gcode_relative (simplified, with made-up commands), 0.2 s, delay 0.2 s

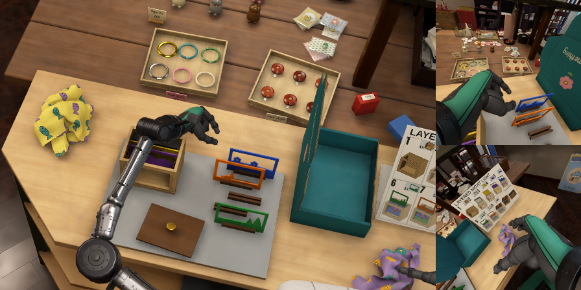R 418 -142 299, 42 63 -65, 61 -73 -31, 96, tips 15 -12 123, 21 106 124, 4 106 125, -13 107 122, -28 104 102. L 595 441 167, 20 -65 -74, -96 -29 -1, 9, tips 15 -30 125, 15 -63 125, 6 -43 74, -10 -40 66, -21 -39 60. Base. Camera -384 110 1694, 52 17 -84, 43 -90 9

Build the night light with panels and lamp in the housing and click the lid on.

T2 G91 G1 X17.2 Y-24.4 Z-3.4 A-1.3 B-0.4 C-0.9 S8.4
